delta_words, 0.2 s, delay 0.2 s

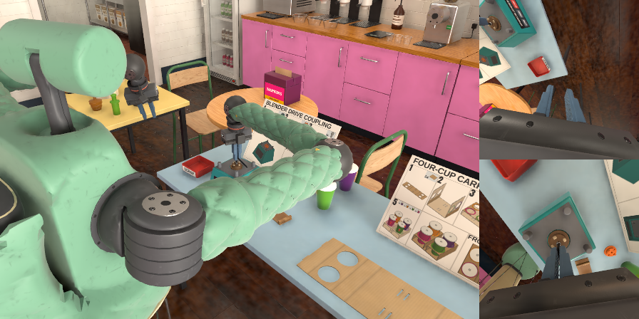R -21 767 1311, 0 100 0, 89 0 45, 4. L -343 585 1313, 9 95 29, -99 13 -11, 24. Base. Camera 946, -1 51 86, 100 1 0

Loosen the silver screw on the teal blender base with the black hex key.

R right 2 down 1 away 4 ccw 52 close 4 L right 0 B500500500
